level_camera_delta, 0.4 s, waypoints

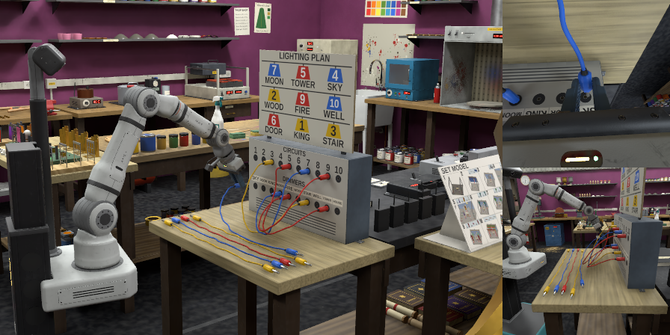R -43 606 2432, 36 87 33, -67 0 74, 17. Base. Camera 1587, 0 22 98, 100 0 0

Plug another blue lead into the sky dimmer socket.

R511512508500508500483 B500500500
